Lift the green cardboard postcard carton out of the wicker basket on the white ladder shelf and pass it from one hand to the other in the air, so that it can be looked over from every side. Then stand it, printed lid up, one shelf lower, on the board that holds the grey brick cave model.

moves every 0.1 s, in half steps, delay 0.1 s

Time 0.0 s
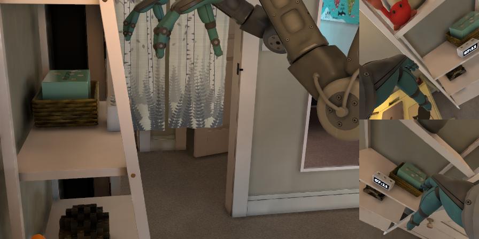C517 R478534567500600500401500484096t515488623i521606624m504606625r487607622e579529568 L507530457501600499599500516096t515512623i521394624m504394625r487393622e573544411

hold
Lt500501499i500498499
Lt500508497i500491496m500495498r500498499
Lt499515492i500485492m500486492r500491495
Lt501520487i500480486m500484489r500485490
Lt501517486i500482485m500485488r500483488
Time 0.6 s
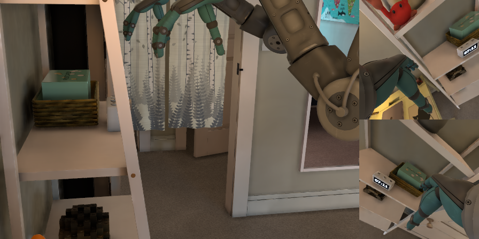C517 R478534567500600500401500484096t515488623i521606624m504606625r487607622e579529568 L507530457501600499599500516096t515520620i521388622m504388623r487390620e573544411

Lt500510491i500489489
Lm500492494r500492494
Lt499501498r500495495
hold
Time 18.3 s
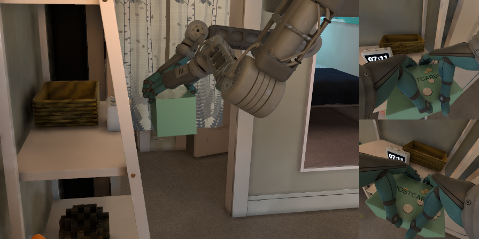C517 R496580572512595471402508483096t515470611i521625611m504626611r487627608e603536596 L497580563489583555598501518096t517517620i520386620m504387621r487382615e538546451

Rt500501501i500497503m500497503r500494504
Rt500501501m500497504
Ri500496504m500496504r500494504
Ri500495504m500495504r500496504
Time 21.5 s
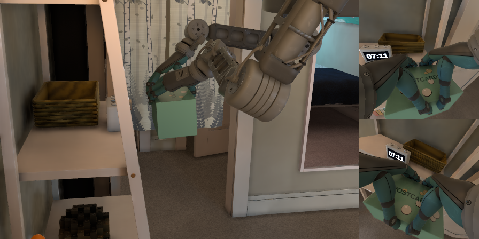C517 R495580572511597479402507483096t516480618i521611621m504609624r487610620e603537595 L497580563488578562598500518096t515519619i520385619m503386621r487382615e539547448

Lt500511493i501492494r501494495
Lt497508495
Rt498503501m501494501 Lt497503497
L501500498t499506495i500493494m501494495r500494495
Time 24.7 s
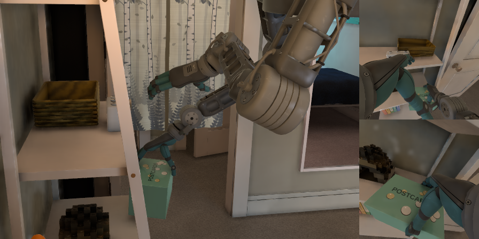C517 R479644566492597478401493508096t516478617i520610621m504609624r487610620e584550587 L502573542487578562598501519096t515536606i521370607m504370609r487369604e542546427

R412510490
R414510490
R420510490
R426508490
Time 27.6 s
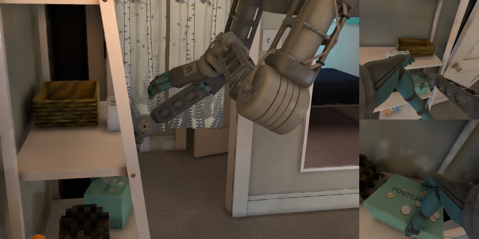C517 R446653563498596473400500508096t517477617i521611621m504609624r487610620e543553586 L502573542488578562598501519096t515536606i521370607m504370609r487369604e542546427

Rt501492494i500511492m500513490r500515489
Rt498491491i500512490m500514489
Rt498495495i500508494m500510492r500509494
Rt498500500i500503498m500505497r500503498
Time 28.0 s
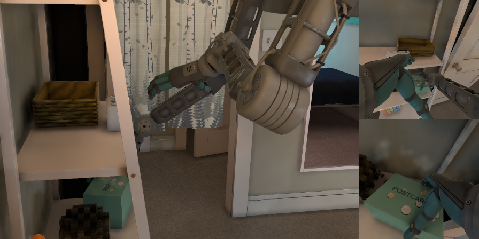C517 R446653563498596473400500508096t517468611i521622613m504621616r487623611e543553586 L502573542487578562598501519096t515536606i521370607m504370609r487369604e542546427

R502496499501500502500t500497498i500506496m500507495r500506495
R504490499500500508500t500497497i500505496
R510480497501500512500
R520472496501500516500m500501499
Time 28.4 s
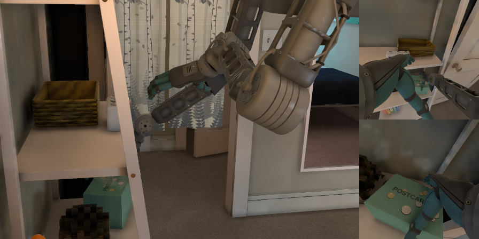C517 R446652563496596473400498508096t515465608i521629608m504630609r487630606e545553586 L502573542487578562598501519096t515536606i521370607m504370609r487369604e542546427

R538468495501500516500
R563472494502500514500
R585476492501500510500
R601480489
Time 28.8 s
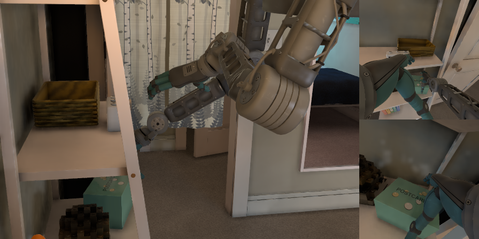C517 R453646562485596474401487508096t515464607i521630607m504631608r487631605e559554585 L502573542488577562598501519096t515536606i521370607m504370609r487369604e542546427

R608482492499500502500
R610482491501500502500
R605484490501500502500
R601484489499500502500
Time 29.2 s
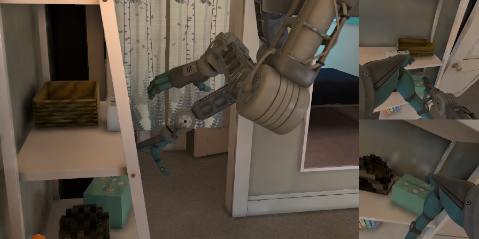C517 R475642560483595475402484508096t515464607i521630607m504631608r487631605e581551584 L502573542488577562598501519096t515536606i521370607m504370609r487369604e542546427

R583486493
R561490495501500502500
R532496495
R513500496
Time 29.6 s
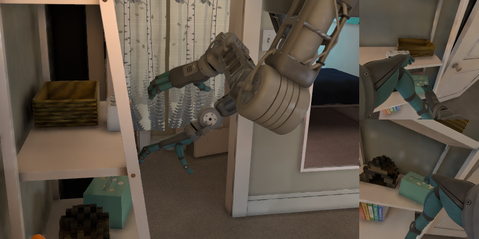C517 R492639559481595475402483508096t515464607i521630607m504631608r487631605e596545583 L502573542488577562598501519096t515536606i521370607m504370609r487369604e542546427

hold
hold
hold
hold
hold
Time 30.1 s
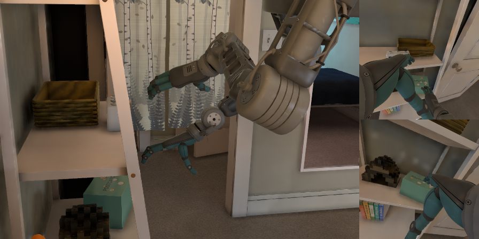C517 R494639558481595475402482508096t515464607i521630607m504631608r487631605e598544583 L502573542487578562598501519096t515536606i521370607m504370609r487369604e542546427

hold
hold
hold
hold
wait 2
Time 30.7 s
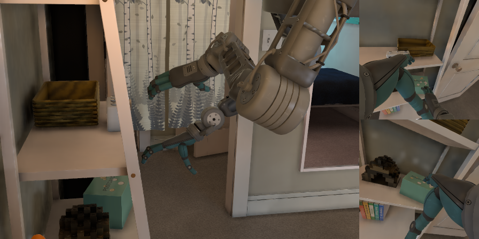C517 R494639558481595475402482508096t515464607i521630607m504631608r487631605e598544583 L502573542488578562598501519096t515536606i521370607m504370609r487369604e542546427

hold
hold
hold
hold
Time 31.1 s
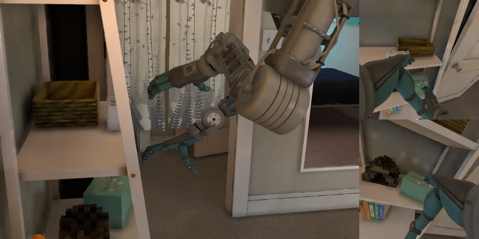C517 R493639558481595475402482508096t515464607i521630607m504631608r487631605e598544583 L502573542487578562598501519096t515536606i521370607m504370609r487369604e542546427

done
